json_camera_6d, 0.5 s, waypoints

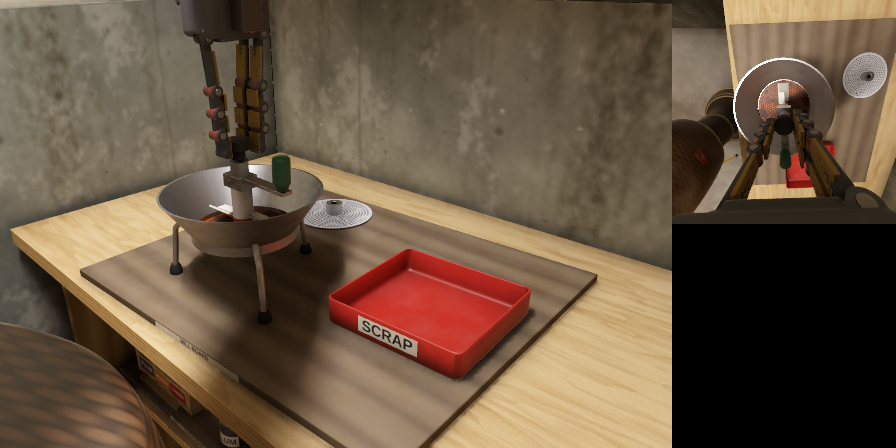R -122 -106 726, 2 91 41, 67 -31 67, 29. Camera 405, -2 -91 -40
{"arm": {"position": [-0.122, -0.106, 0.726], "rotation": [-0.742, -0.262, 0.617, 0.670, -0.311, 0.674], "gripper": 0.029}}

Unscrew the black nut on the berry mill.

{"arm": {"position": [-0.122, -0.106, 0.726], "rotation": [-0.949, 0.143, -0.281, -0.314, -0.376, 0.872], "gripper": 0.018}}
